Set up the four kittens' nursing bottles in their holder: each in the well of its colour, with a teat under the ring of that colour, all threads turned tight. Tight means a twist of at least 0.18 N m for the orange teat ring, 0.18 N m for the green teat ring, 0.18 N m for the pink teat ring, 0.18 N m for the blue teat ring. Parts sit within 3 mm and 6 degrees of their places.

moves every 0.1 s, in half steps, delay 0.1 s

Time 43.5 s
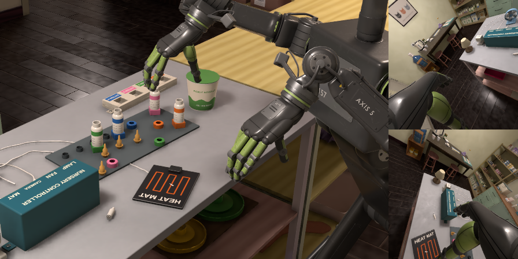C529 R493660595500600500410500457096t515488623i521606624m504606625r487607622l472604602e507637679 L535662513499600501590500543096t515512623i521394624m504394625r487393622l472396602e616653494

E422522
E391531
E371537
E364539
E372537
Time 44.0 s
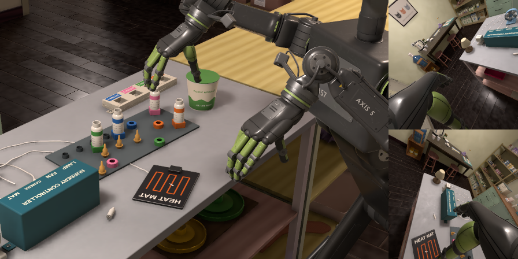C529 R493660595500600500410501457096t515488623i521606624m504606625r487607622l472604602e507637679 L535662513499600501590500543096t515512623i521394624m504394625r487393622l472396602e616653494

E394530
E427521
hold
hold
hold
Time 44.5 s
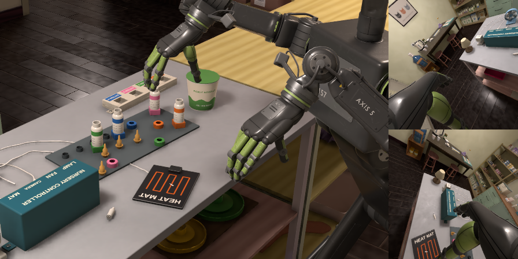C529 R493660595500600500410500457096t515488623i521606624m504606625r487607622l472604602e507637679 L535662513499600501590500543096t515512623i521394624m504394625r487393622l472396602e616653494

hold
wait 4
Ri501500500r500492501l500499501
Ri502500500m501500500r500462496l502480507
Rm502500500r502437471l505448498
Ri502500500m502500500r502446450l507437471
